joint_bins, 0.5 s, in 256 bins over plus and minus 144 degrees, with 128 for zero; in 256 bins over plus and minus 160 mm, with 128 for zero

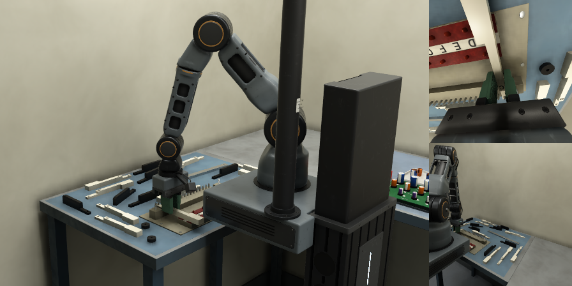R joints -35 33 133 -2 14 36, 320 178 40, 0 -1 -100, 1 100 -1, 17. Torso joints 589. Base. Camera -815 1280 735, 63 -72 -30, -75 -67 2

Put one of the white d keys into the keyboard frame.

130 124 129 128 131 131 45 128 128 128 128
